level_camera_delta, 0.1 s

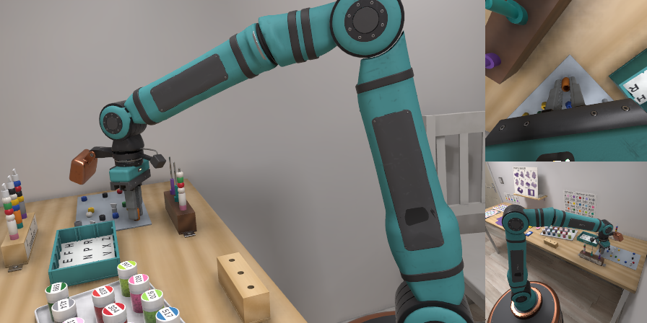R -276 356 938, 0 100 0, -21 0 -98, 15. Base. Camera 379, -1 25 97, 100 6 0

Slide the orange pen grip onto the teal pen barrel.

R501492501500500500496 B500500500
